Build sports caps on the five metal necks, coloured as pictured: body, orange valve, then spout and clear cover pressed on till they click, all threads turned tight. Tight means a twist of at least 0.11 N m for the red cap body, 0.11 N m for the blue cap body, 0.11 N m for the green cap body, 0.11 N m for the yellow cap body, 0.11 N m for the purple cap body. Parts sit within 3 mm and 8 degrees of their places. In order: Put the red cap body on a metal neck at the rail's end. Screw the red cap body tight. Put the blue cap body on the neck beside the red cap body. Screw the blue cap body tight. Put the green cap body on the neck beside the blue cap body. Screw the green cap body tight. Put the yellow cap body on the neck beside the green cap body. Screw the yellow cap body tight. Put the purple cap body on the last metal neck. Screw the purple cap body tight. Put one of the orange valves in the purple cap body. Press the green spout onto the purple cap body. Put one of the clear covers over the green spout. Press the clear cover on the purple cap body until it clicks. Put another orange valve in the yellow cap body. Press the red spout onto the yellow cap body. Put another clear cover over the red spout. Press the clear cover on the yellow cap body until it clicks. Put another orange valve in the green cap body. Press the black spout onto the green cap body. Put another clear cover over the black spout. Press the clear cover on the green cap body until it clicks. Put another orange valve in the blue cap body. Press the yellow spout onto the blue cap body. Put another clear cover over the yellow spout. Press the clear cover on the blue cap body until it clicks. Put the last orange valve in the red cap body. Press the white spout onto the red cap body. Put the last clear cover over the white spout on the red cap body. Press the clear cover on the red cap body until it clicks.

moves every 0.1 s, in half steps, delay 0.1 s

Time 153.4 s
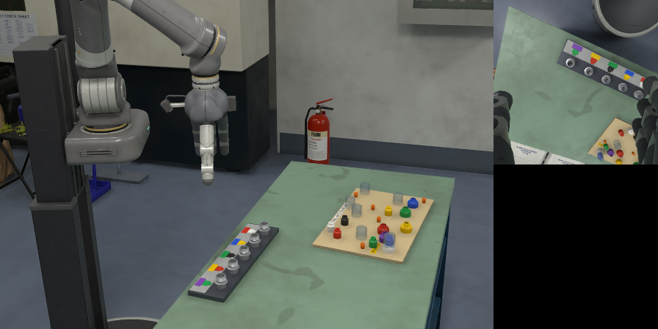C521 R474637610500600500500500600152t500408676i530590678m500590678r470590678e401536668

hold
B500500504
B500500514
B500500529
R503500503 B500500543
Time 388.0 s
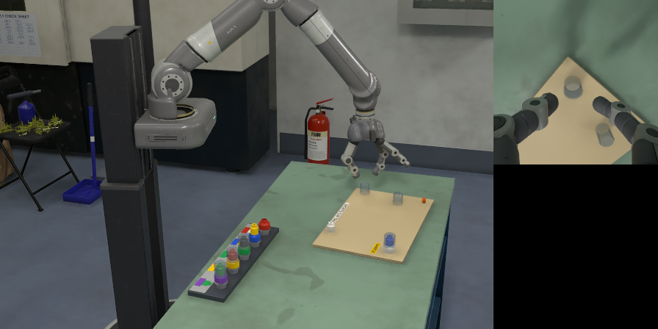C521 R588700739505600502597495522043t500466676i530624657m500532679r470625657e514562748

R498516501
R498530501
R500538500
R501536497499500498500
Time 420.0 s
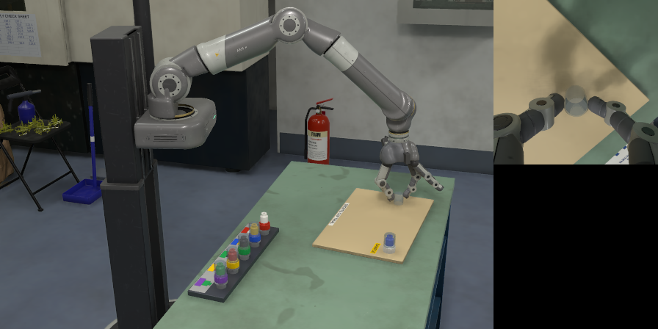C521 R610711719505600501597495522028t500474676i530625657m500525678r470621660e528584739

Rt500504498i500497502m500494498r500502499
Rt500507497i500493506m500488496r500497502
Rt500508497i500493506m500487496r500493506
Ri500492506m500487496r500492506
Rt500508498i500492506r500492506
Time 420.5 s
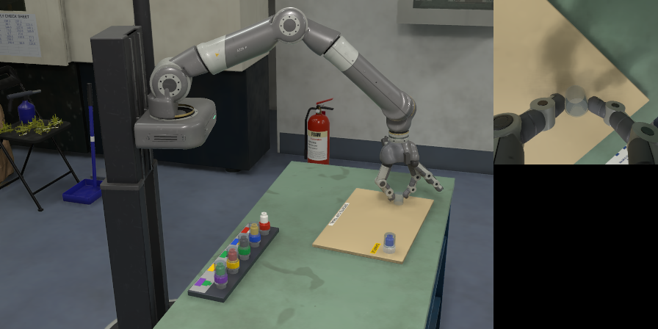C521 R609711719505600501597495522025t500476675i530619662m500524678r470619662e528584739

Ri500492506r500492506
Ri500492505r500492505
R500498500i500492505r500492505
R500488500i500492505r500496503
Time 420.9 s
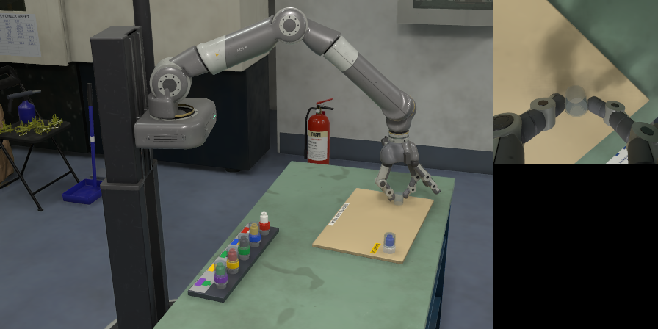C521 R609711719505600501597495522025t500476676i530610669m500524677r470609669e528584739

R497474499i500492505r500495503
R487454494i500493504r500497502
R471436487i500496502r500502499
R445426475
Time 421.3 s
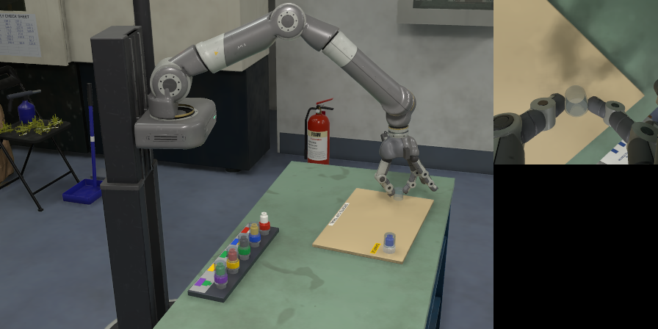C521 R608706718505600501597495522025t500476676i530600674m500524677r470600675e526580739

R419426463
R396444454i500498500
R386464448501500502500e437424482
R381484449i500497501
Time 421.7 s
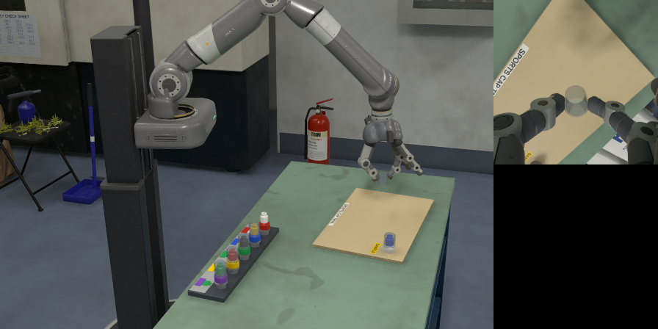C521 R592691711506600501597494522025t500476676i530598675m500524677r470606672e514561736

R381494449
R381500449
R381502449501500502500
R381502449
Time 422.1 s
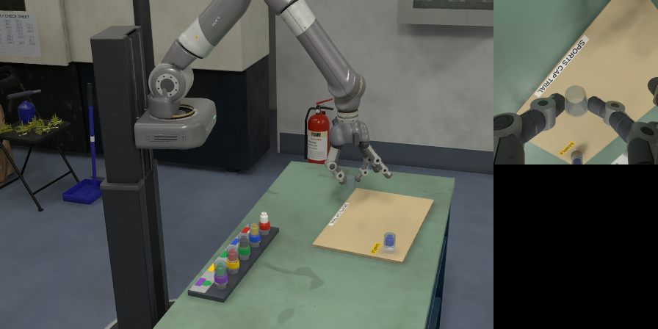C521 R566689700506600502597494522025t500476676i530595676m500524677r470606672e501548730

R380500447
R381500449
R381500449
R383500448
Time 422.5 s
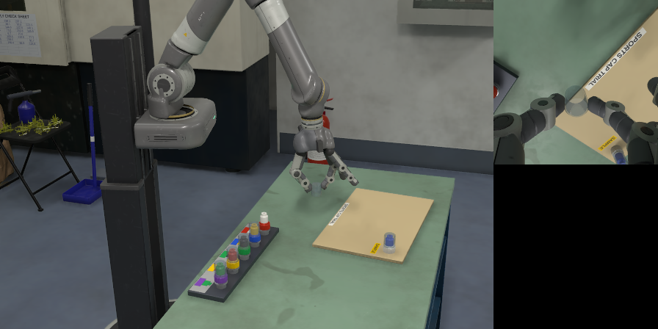C521 R540689688506600502597493522025t500476676i530595676m500524677r470606672e488540722

R384500449
R394502455501500502500
R408504461
R435508472
